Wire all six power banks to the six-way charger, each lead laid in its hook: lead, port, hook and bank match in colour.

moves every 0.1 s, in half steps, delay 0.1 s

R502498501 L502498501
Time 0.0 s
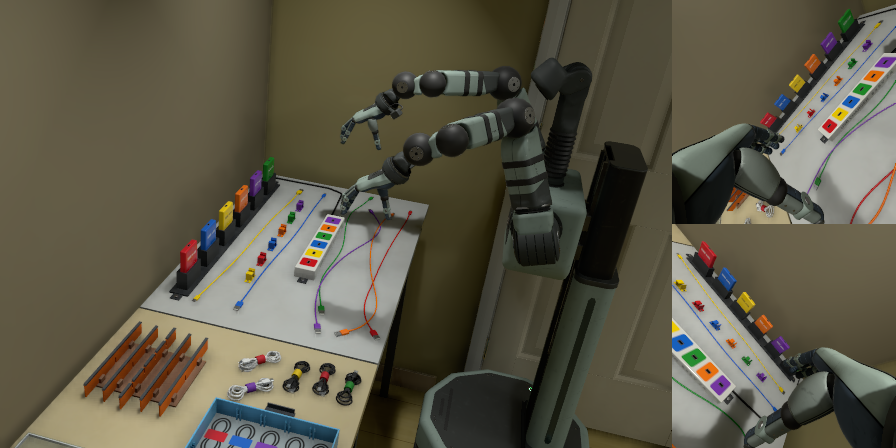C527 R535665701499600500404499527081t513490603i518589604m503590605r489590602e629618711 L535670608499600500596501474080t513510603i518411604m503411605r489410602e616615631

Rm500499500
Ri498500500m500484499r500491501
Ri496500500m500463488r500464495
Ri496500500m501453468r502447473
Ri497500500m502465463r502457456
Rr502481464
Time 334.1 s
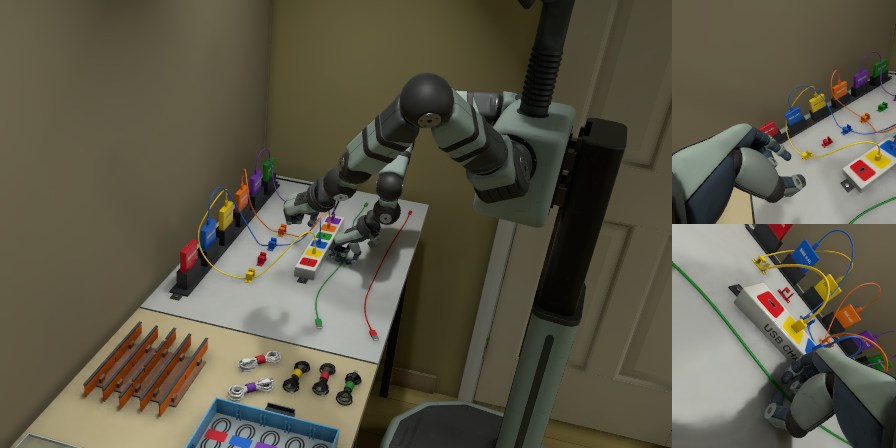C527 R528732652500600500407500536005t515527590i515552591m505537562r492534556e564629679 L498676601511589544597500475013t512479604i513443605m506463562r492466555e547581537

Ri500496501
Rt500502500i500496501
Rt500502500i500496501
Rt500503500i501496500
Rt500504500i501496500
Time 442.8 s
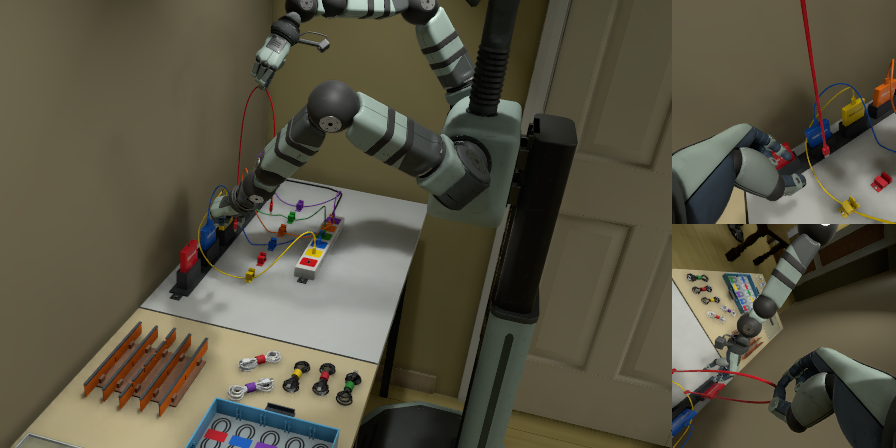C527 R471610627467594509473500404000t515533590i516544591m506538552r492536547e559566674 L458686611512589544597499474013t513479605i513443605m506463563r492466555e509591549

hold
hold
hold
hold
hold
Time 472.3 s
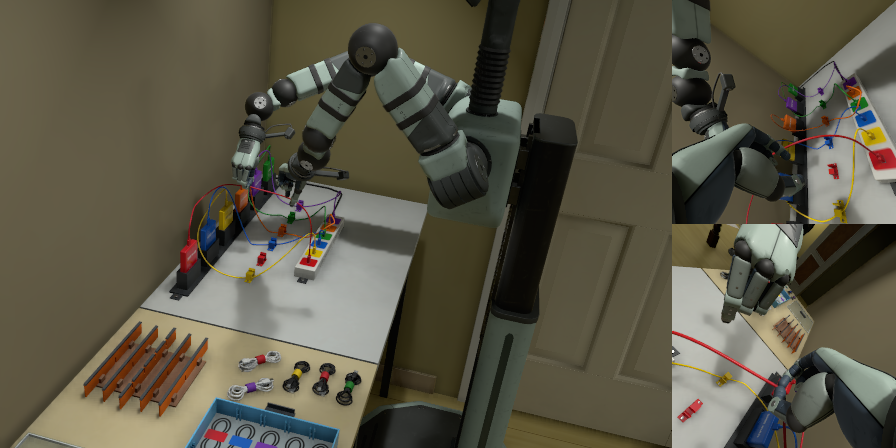C527 R464677640500600500472500404000t515533590i516544591m506538552r492536547e533602681 L490673627484598510530514406013t512479605i512442605m505463562r492466555e526570572

L472482533491530516500
L475490532492530514500
L475500531490530513500
L480514526489530515500
L487524520491528516500
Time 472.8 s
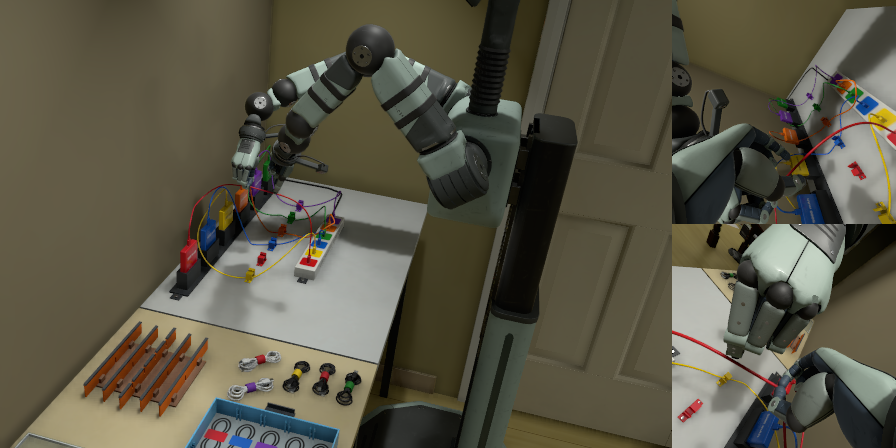C527 R464677640500600500472500404000t515533590i516544591m506538552r492536547e533602681 L481671636473596506501506400013t512479605i512442605m505463562r492466555e525572578

L492524512492522512500
L498520505494514508500
L502512501498508505500
L501504498499504502500
hold
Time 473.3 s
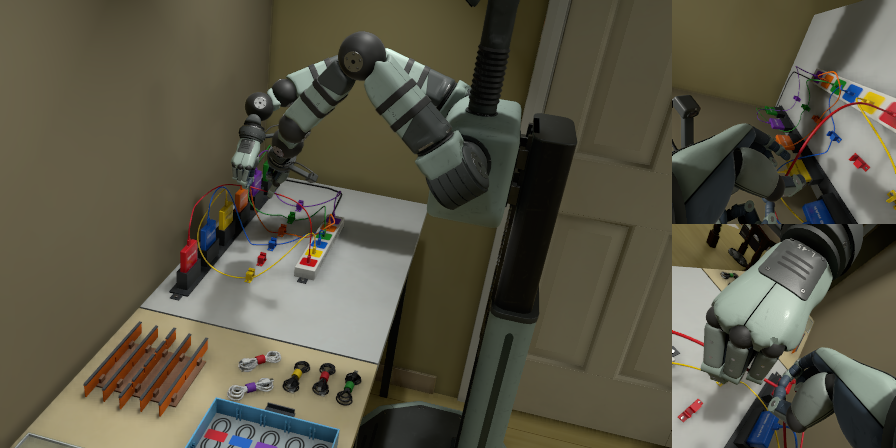C527 R464677640500600500472500404000t515533590i516544591m506538552r492536547e533601681 L479676638466594505485500401013t512479605i512442605m505463562r492466555e522577583

hold
hold
L504498502t500495500i500502501
L503498503t500494500i500504501
Lt500494500i500505500
Lt500494500i501507500
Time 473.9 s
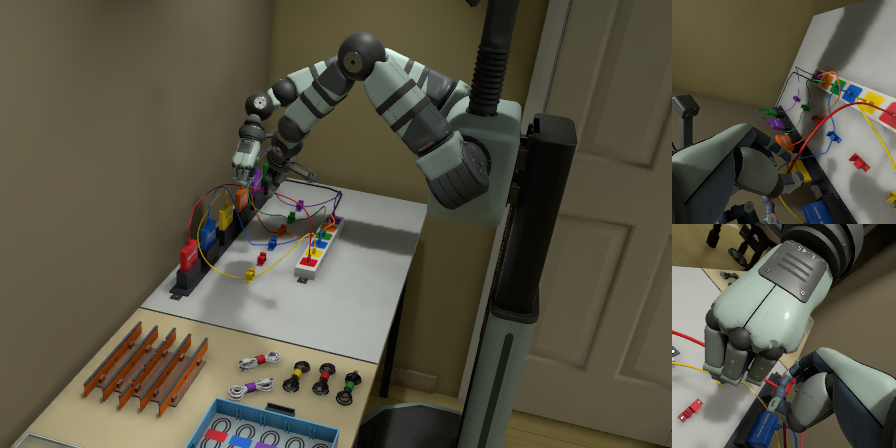C527 R464677640500600500472500404000t515533590i516544591m506538552r492536547e533602681 L479676639467594505485500401008t512474605i512444606m505463562r492466555e522577584

Lt500495500i501507500
Lt500495500i501506500
Lt500494500i501507500
Lt500494499i501506499
Lt500496499
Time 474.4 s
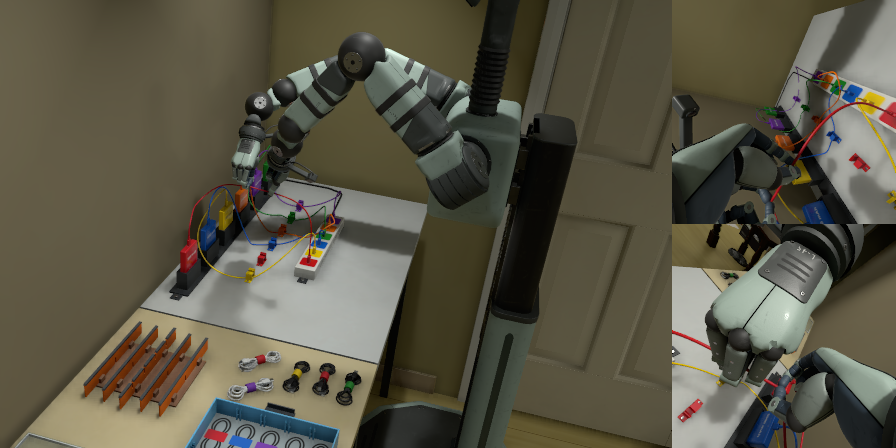C527 R464677640500600500472500404000t515533590i516544591m506538552r492536547e533602681 L479676639467594505485500401000t512467605i514453606m505463562r492466555e522577584

Lt501491497i501509497m500500499r500500499
Lt501488496i502513496m500500497r500500497
Lt501487495i502513495
L504498500i502512495m500500497
Lt501487495i502511495m500500497r500500498
Lr500500498
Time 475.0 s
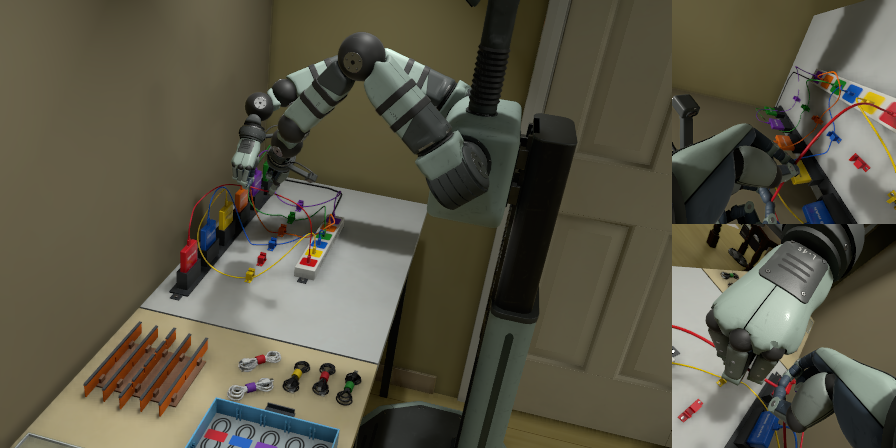C527 R464677640500600500473500404000t515533590i516544591m506538552r492536547e533601681 L479676639467594505485500401000t513465604i514457605m505463559r492466553e522577584

R503502503 L505504502500502500500m500500497r500500498
R510524513 L514524508500508500500r500500498
R518548523e496526523 L524544515500516500500m500500498r500500498
R519560526 L523556517500516500500t502488496m500500498r500500498
R515562524 L519560515500512500500m500500498r500499498
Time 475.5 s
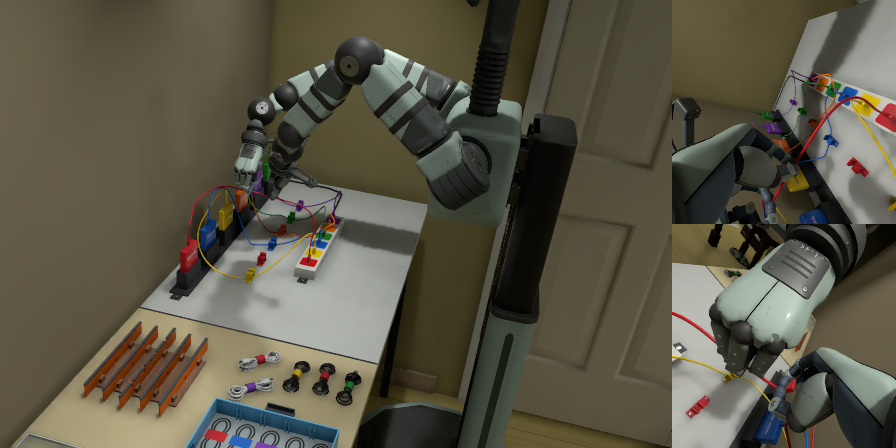C527 R466682642500600500473500404000t515533590i516544591m506538552r492536547e533603684 L481681640467594507479500402000t512464604i514457605m505463555r492466550e520580586

R512566516 L515562507m500499498
R507566508 L509564500
R503568503 L505566498r500499499
R502570501 L505566498
R501570498 L503566497
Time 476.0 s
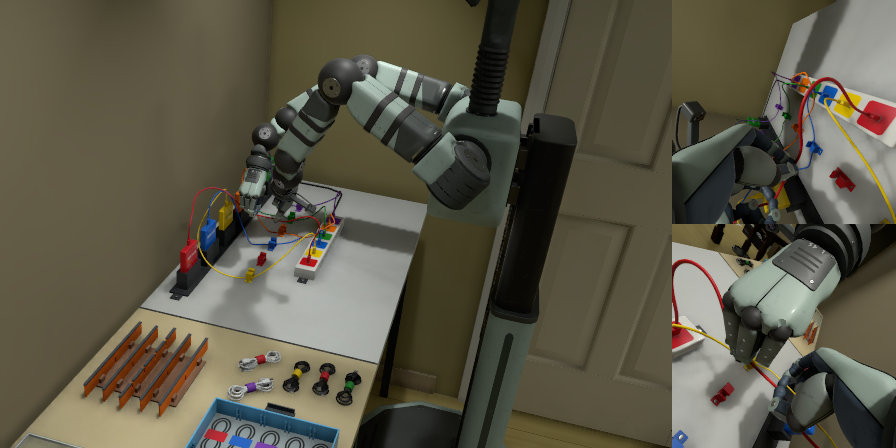C527 R468701646500600500473500404000t515533590i516544591m506538552r492536547e531614686 L483699643467594509474500404000t512464604i514456605m505462553r492465548e513593590

R501570498 L505566498
R502566501 L505562498
R502558501500500500500 L505556498
R501538498 L505536498
R501516498 L505516498
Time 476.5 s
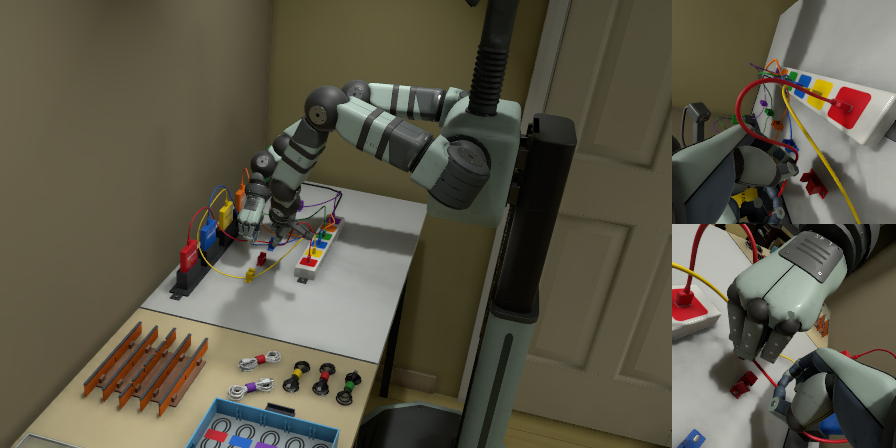C527 R468719646500600500473500404000t515533590i516544591m506538552r492536547e529629683 L483716643467594509474500404000t512464604i514456605m505462553r492464547e508608592

L505504498
R502498501
hold
hold
hold
R501510503 L508514501500502500500
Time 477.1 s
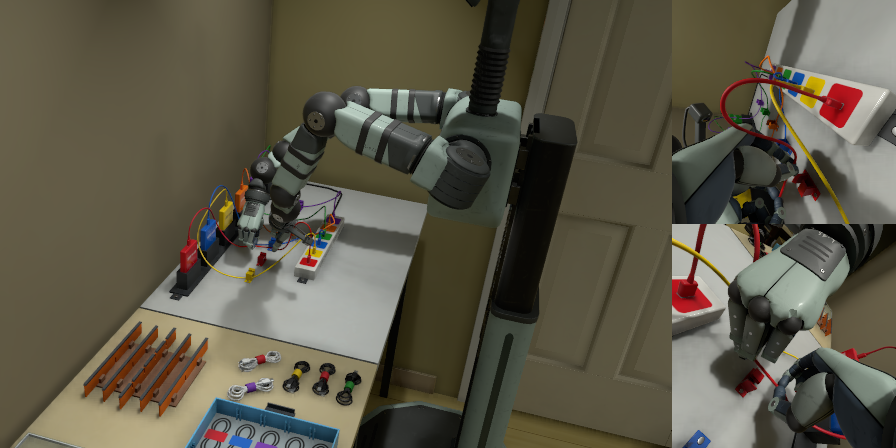C527 R468722646500600500473500404000t515533590i516544591m506538552r492536547e529632682 L483718643467594509474500404000t512464604i514456605m505462553r492464547e507610592

R502524505 L509526504
R500526504 L509528504
R498520504 L508524501
R499518502 L507522499
R500516500 L508520497
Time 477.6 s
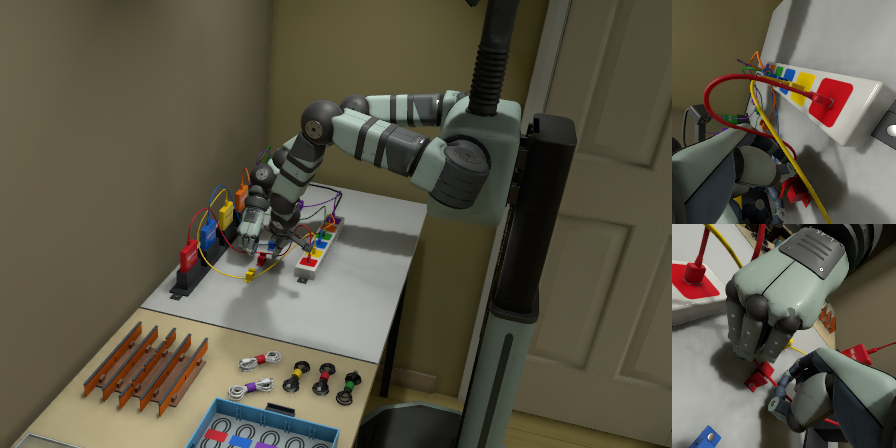C527 R468728647500600500473500404000t515533590i516544591m506538552r492536547e530638681 L484724644467594510473500404000t511464604i514456605m505462553r492464547e507615593

R500510496 L507514494
R498506490 L505508489
R495500487 L502502486
R495498487 L503500484
R497496492 L506500487
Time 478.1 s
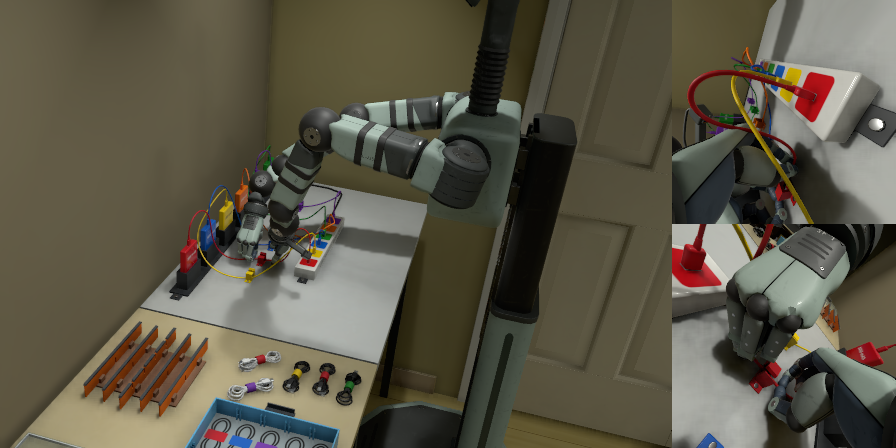C527 R468731645500600500473500404000t515533590i516544591m506538552r492536547e530642679 L483727642467594510473500404000t511464604i514457605m505462553r492464547e506618592

hold
R500494500
hold
hold
R499496502i501494497 L508498501t503489496
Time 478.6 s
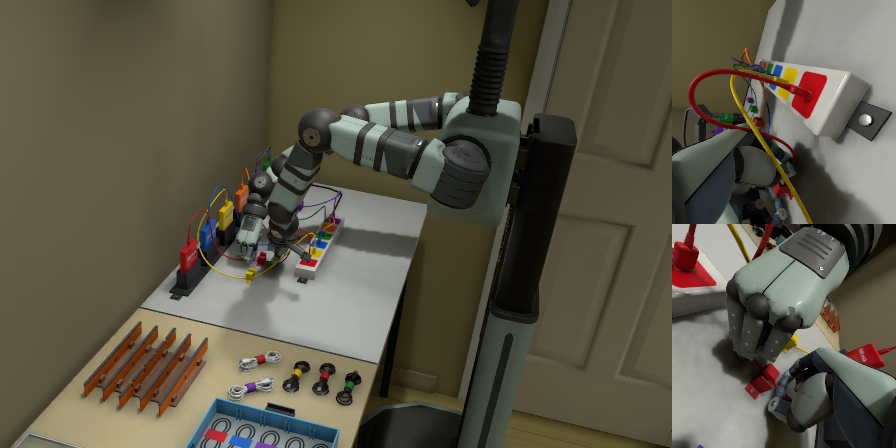C527 R468731644500600500473500404000t515533590i516544591m506538552r492536547e530642678 L483727640467594510473500404000t511464604i514457605m505462553r492464547e505618591

R500496504t500500499i500501499m500499502r500499502 L507500503t502497498i501503498m500501502r500500502
R501496507t499488501i498514501m500499505r500499504 L509500504t502514501i499488501m500500505r500501504
R501496507t498482500i497523500m500498507r500497506 L509498504t502523501i499477501m500501507r500501506
R505496504t497481501i497521500m499500505r500498506 L503498503t501525500i499476500m500500504
R505496502t499487501m499500505r500499505 L503498503t500516499i499485499m500500502r500501504
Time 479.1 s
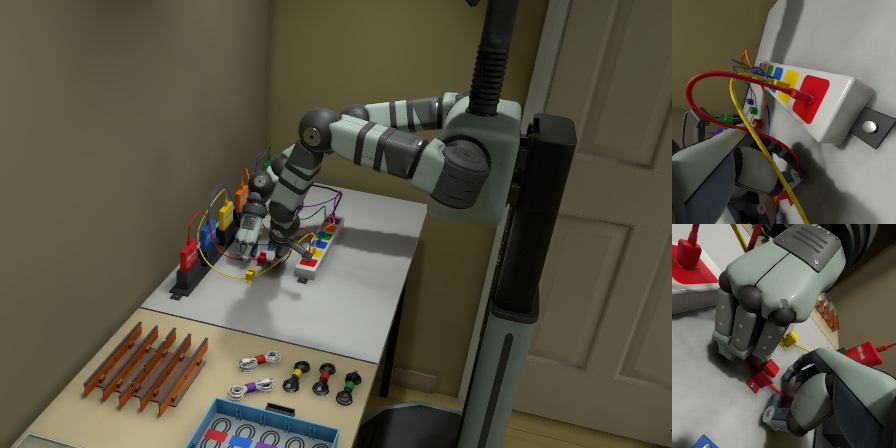C527 R468731645500600500473500404016t514520591i514561592m506536558r492534552e530643678 L484727642467594510473500404014t513479605i513441606m505463559r492465552e506618592

R505498502t499493500 L503498503t500507499m500500503r500501503
R505498504t500497499i500501500 L503498503i500499500
R505498504 L503500503
R505498504 L503500503
R506498505 L503500503
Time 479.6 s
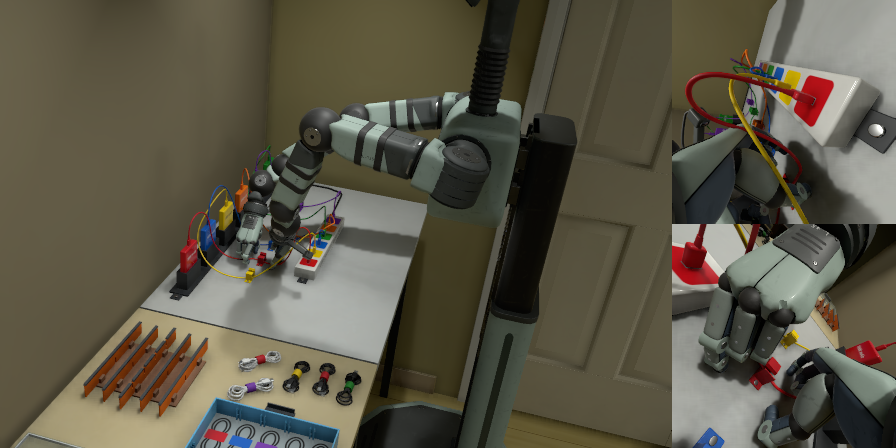C527 R468731646500600500473500404029t513511591i513568591m505537562r492533556e530642679 L484727643467594510473500404030t513490604i513432605m505463562r492466555e506618593

R506494505 L502496505
R504484506 L504486506
R504472506 L504474506
R505458504 L505462504
R505448502 L505452502
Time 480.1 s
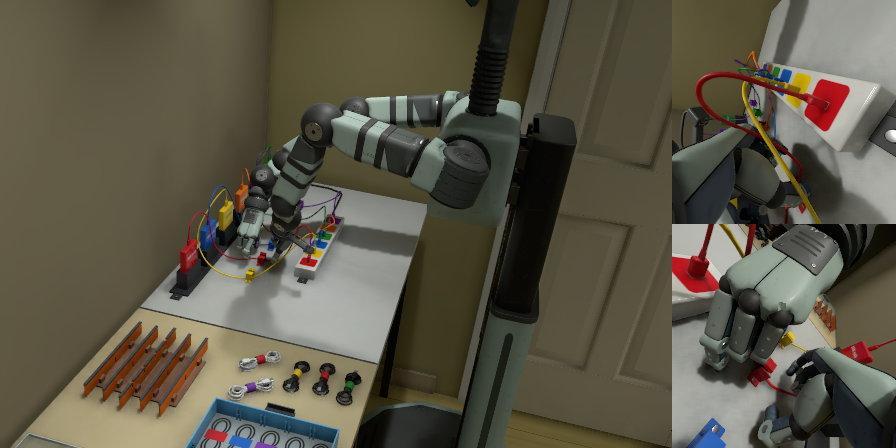C527 R468727648500600500473500404029t513511590i513568591m505537562r492534556e530638681 L485724644467594509473500404030t513490604i513432605m505463562r492466555e507616594

R501434503 L506438501
R499426502 L505428498
R503420503 L507422494
R508420506 L509422489
R517420510e515438526 L511422481
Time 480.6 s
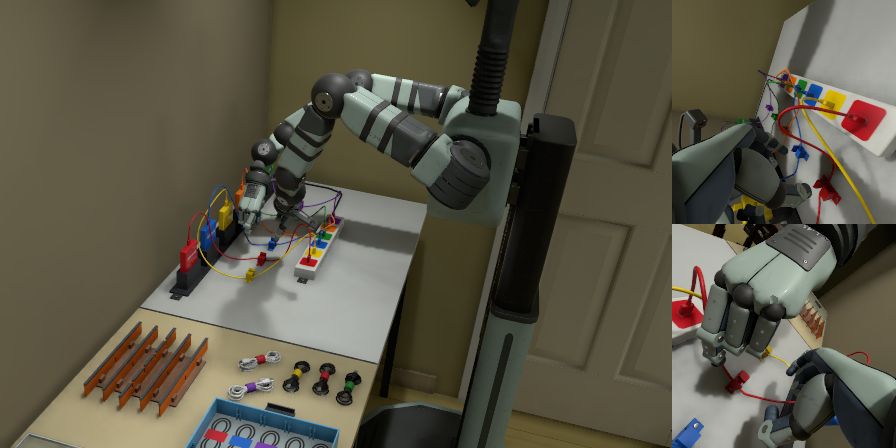C527 R468708649500600500473500404029t513511590i513568591m505537562r492534556e530621685 L486706644467594509473500404030t513490604i513432605m505463562r492466555e511600593

R526422511 L511422474
R528420515 L512424468e524436465
R532420517 L515424463e527438459
R532420517 L515424463
R532422517 L515424463
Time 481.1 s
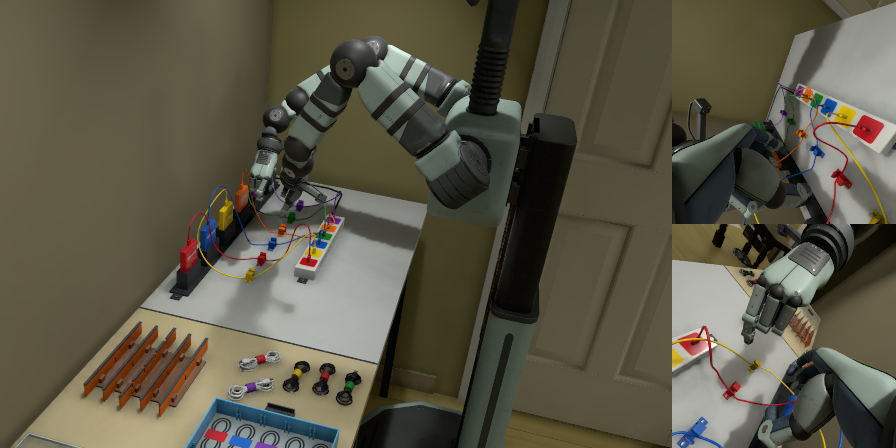C527 R475687653500600500473500404029t513511590i513568591m505537562r492534556e537601692 L489685635467594509473500404030t513490604i513432605m505463562r492466555e519581585

R533422519 L515424463
R533420519 L515424463
R532420517 L515424463
R531426514 L516430465
R520454509 L510456478
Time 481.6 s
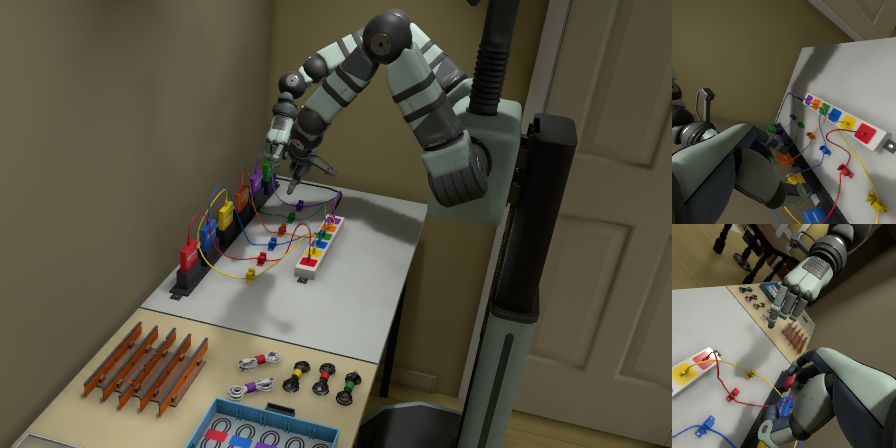C527 R483665658500600500473500404029t513511590i513568591m505537562r492534556e548585697 L493664625467594509473500404030t513490604i513432605m505463562r492466555e532565574

L504486491
hold
hold
hold
hold
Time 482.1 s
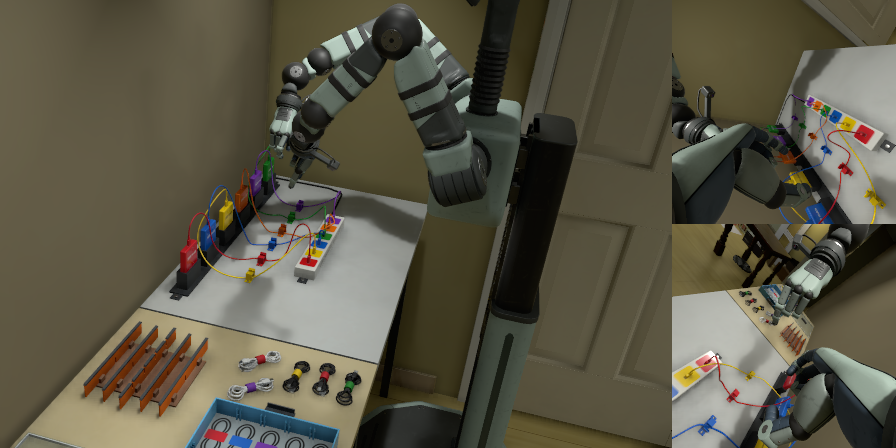C527 R485662659500600500473500404029t513511590i513568591m505537562r492534556e552582698 L493661624467594509473500404030t513490604i513432605m505463562r492466555e536562571

R505496498
R505496498 L505498498
hold
hold
hold
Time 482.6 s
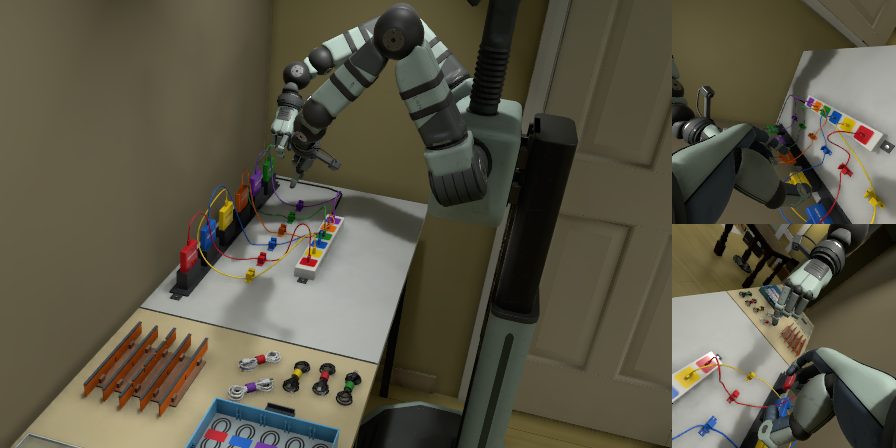C527 R485661659500600500473500404029t513511590i513568591m505537562r492534556e552581698 L494660623467594509473500404030t513490604i513432605m505463562r492466555e536562571

hold
hold
hold
hold
hold
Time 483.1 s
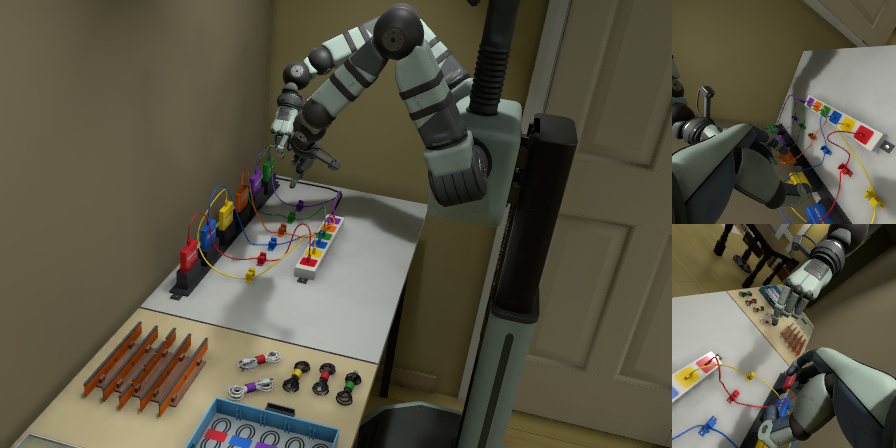C527 R485661659500600500473500404029t513511590i513568591m505537562r492534556e552581698 L494660623467594509473500404030t513490604i513432605m505463562r492466555e536562571

hold
hold
hold
hold
hold
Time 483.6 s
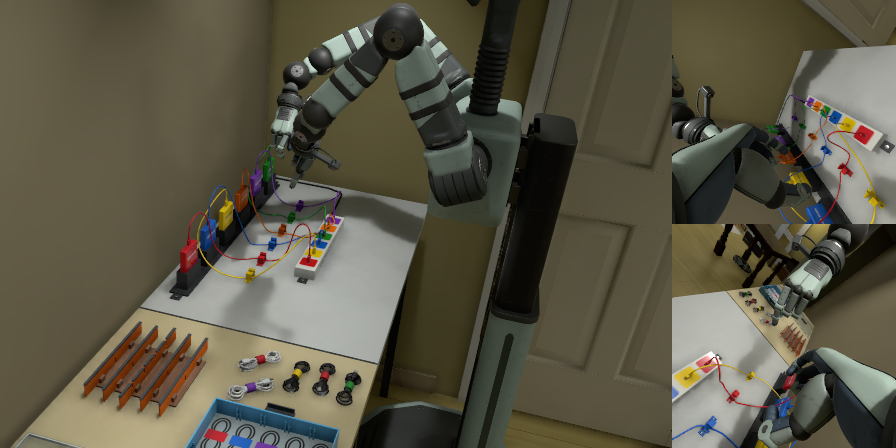C527 R485661659500600500473500404029t513511590i513568591m505537562r492534556e552581698 L494660623467594509473500404030t513490604i513432605m505463562r492466555e536562571

done
